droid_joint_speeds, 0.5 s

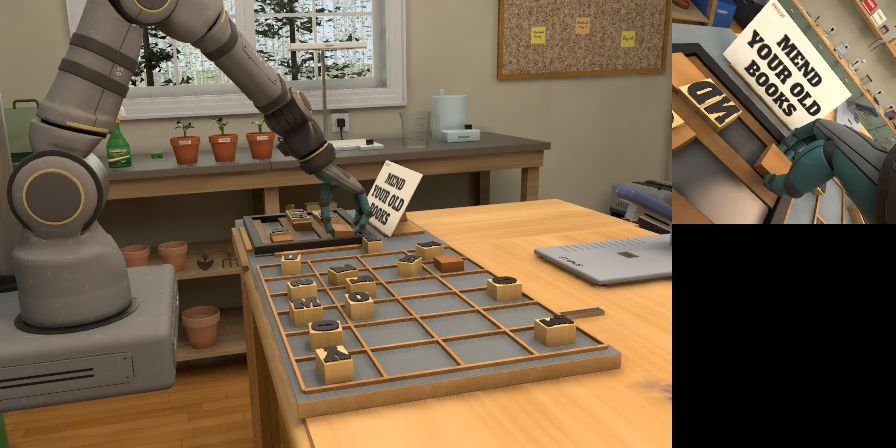R joints -2 18 33 114 -50 33 70, 456 199 45, -11 -1 -99, 99 0 -11, 29, tips 12 19 104, 18 60 105, 4 61 105. Torso joints 533. Base. Camera 224 -803 297, 21 95 -23, 97 -23 -4

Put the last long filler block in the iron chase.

[-0.15, -0.09, -0.14, 0.17, -0.41, -0.13, 0.46, 0.82, 0.000, 0.000, 0.000, 0.000, 0.000, 0.000, 0.000, 0.000, 0.000, 0.000, 0.000, 0.000, 0.000]
